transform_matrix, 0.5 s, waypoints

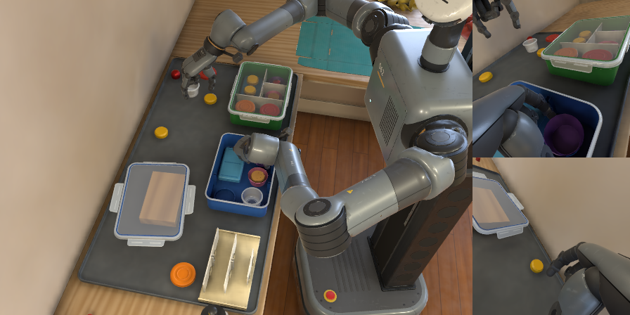R 582 -271 144, 0 -1 -100, 97 26 0, 41, tips 17 7 124, 27 85 125, 6 44 75, -13 40 66. L 416 -86 31, -31 -13 -94, -60 79 9, 37, tips 17 -9 123, 27 -82 125, 6 -44 71, -13 -40 63. Camera 549 785 1126, -5 -63 -78, -100 7 0
right matrix: -0.261 0.965 0.002 0.582 0.965 0.261 -0.008 -0.271 -0.008 0.000 -1.000 0.144; gripper: 0.041; thumb: 0.017 0.007 0.124; index: 0.027 0.085 0.125; middle: 0.006 0.044 0.075; ring: -0.013 0.040 0.066
left matrix: -0.735 -0.601 -0.314 0.416 -0.594 0.794 -0.128 -0.086 0.327 0.092 -0.941 0.031; gripper: 0.037; thumb: 0.017 -0.009 0.123; index: 0.027 -0.082 0.125; middle: 0.006 -0.044 0.071; ring: -0.013 -0.040 0.063

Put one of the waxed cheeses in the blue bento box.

right matrix: -0.245 0.969 0.023 0.608 0.968 0.246 -0.047 -0.263 -0.051 0.011 -0.999 0.131; gripper: 0.038; thumb: 0.017 0.009 0.124; index: 0.027 0.084 0.125; middle: 0.006 0.044 0.074
left matrix: -0.735 -0.601 -0.314 0.426 -0.594 0.794 -0.128 -0.081 0.327 0.092 -0.941 0.057; gripper: 0.038; index: 0.027 -0.084 0.125; middle: 0.006 -0.044 0.072; ring: -0.013 -0.040 0.064
